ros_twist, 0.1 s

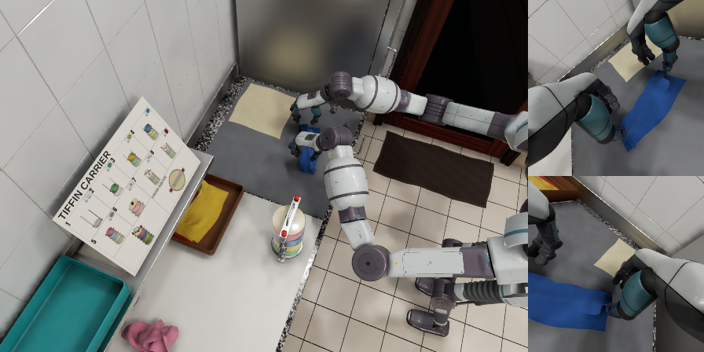R 908 -235 72, -1 0 -100, 99 11 -1, 46, tips 21 25 154, 30 91 155, 6 91 154. L 844 -62 76, 0 0 -100, -99 15 0, 41, tips 21 -27 153, 30 -89 154, 6 -89 154. Base. Camera 629 892 1519, 20 -47 -86, -92 -39 0

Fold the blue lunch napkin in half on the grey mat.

right_twist: {linear: {x: 0.016, y: 0.005, z: 0.052}, angular: {x: -0.01, y: -0.01, z: 0.09}}
right_gripper: {position: 0.046}
right_thumb: {thumb_x: 0.000, thumb_y: 0.000, thumb_z: 0.000}
right_index: {index_x: 0.000, index_y: 0.000, index_z: 0.000}
right_middle: {middle_x: 0.000, middle_y: 0.000, middle_z: 0.000}
left_twist: {linear: {x: 0.041, y: -0.002, z: 0.045}, angular: {x: 0.00, y: 0.00, z: 0.00}}
left_gripper: {position: 0.041}
left_thumb: {thumb_x: 0.000, thumb_y: 0.000, thumb_z: 0.000}
left_index: {index_x: 0.000, index_y: 0.000, index_z: 0.000}
left_middle: {middle_x: 0.000, middle_y: 0.000, middle_z: 0.000}
cmd_vel: {linear: {x: 0.000, y: 0.000}, angular: {z: 0.00}}
